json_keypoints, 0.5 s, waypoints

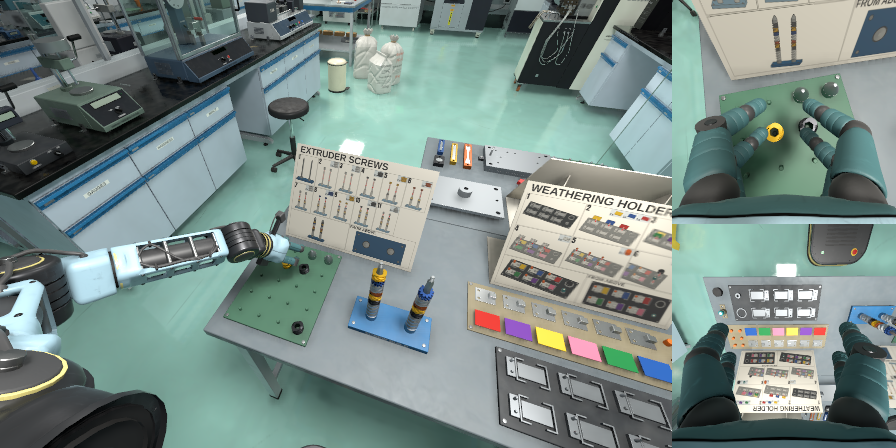R 359 -426 432, 0 0 -100, 0 100 0, 112, tips 19 -66 131, 19 66 131, -19 66 131, -19 -66 131. L 550 306 79, 62 -14 -77, -21 -98 1, 37, tips 19 27 131, 19 -26 131, -19 -26 131, -19 27 131. Base. Head 19 46. Camera 129 26 687, 66 22 -72, 32 -95 0
{"right": {"points": [359.7, -426.2, 552.5, 359.6, -491.9, 432.4, 359.4, -360.2, 432.6], "thumb": [18.6, -65.9, 131.2], "index": [18.6, 65.7, 131.2], "middle": [-18.6, 65.7, 131.2], "ring": [-18.6, -65.7, 131.2]}, "left": {"points": [476.1, 322.6, 171.5, 544.4, 278.6, 78.7, 556.2, 334.1, 78.4], "thumb": [18.6, 26.9, 131.1], "index": [18.6, -26.1, 131.2], "middle": [-18.6, -26.3, 131.0], "ring": [-18.6, 26.7, 131.1]}, "base": [0.0, 0.0, 0.000], "head": [0.329, 0.801]}

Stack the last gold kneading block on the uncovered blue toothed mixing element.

{"right": {"points": [359.7, -426.4, 552.3, 359.4, -492.1, 432.2, 359.3, -360.4, 432.4]}, "left": {"points": [480.3, 331.1, 161.0, 552.3, 292.0, 68.9, 560.5, 347.9, 69.0], "thumb": [18.6, 26.6, 131.6], "index": [18.6, -26.3, 131.2], "middle": [-18.6, -26.6, 131.0], "ring": [-18.6, 26.9, 131.2]}}
